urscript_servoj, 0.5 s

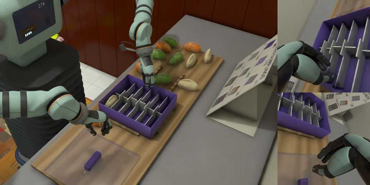R joints 77 70 -78 105 100 -44 11, 517 -181 127, 0 0 -100, 62 78 0, 15, tips 13 26 105, 18 53 106, 3 53 105. L joints 67 59 -66 109 74 -62 52, 513 127 106, -1 1 -100, -81 59 1, 12, tips 13 -27 105, 18 -52 106, 3 -52 106. Torso joints 245. Base. Camera 928 -603 842, -38 62 -68, 85 53 1
servoj([1.3432, 1.2271, -1.3683, 1.8272, 1.7462, -0.7737, 0.1939]) # right
rq_move(209) # right
set_thumb([0.013, 0.026, 0.105]) # right
set_index([0.018, 0.053, 0.106]) # right
set_middle([0.003, 0.053, 0.105]) # right
servoj([1.1759, 1.0306, -1.1594, 1.9073, 1.2971, -1.0799, 0.9119]) # left
rq_move(215) # left
set_thumb([0.013, -0.027, 0.105]) # left
set_index([0.018, -0.052, 0.106]) # left
set_middle([0.003, -0.052, 0.106]) # left
set_torso([0.245])
set_base([0.000, 0.000, 0.0000])

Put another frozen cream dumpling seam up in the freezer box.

set_thumb([0.013, 0.026, 0.104]) # right
set_middle([0.003, 0.052, 0.105]) # right
servoj([1.1561, 1.0606, -1.0829, 1.5104, 1.9271, -0.9935, -0.1522]) # left
set_index([0.018, -0.053, 0.106]) # left
set_middle([0.003, -0.053, 0.106]) # left
set_base([0.000, 0.000, -0.0003])
